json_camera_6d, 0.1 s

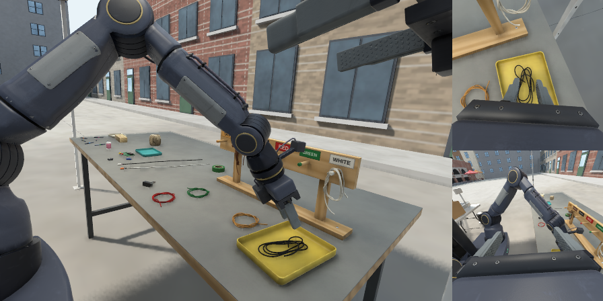R 89 -93 219, -65 3 76, 76 -9 65, 110. L 147 155 548, 43 84 33, 26 23 -94, 35. Camera 1152, 5 -97 -22
{"right": {"position": [0.089, -0.093, 0.219], "rotation": [-0.092, -0.995, -0.037, 0.755, -0.093, 0.649], "gripper": 0.110}, "left": {"position": [0.147, 0.155, 0.548], "rotation": [0.862, -0.492, 0.118, 0.261, 0.231, -0.937], "gripper": 0.035}}

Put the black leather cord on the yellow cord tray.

{"right": {"position": [0.089, -0.093, 0.219], "rotation": [-0.093, -0.995, -0.036, 0.755, -0.095, 0.648], "gripper": 0.110}, "left": {"position": [0.143, 0.119, 0.538], "rotation": [0.863, -0.491, 0.118, 0.260, 0.231, -0.938], "gripper": 0.035}}
